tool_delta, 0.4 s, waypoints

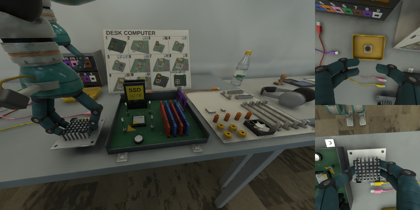R -191 182 186, 0 100 1, -99 0 -13, 48, tips 0 -33 145, 12 33 146, -12 33 146. L -337 109 409, -3 100 9, 98 1 20, 33, tips 0 26 130, 12 -24 131, -12 -25 131. Base. Head -8 33. Camera 235, 0 54 84, 100 0 0

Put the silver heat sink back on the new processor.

R492471442500500500485t500522493i500483496m500482496 L500500500500500500499t500500500i500500500m500500500 B500500500
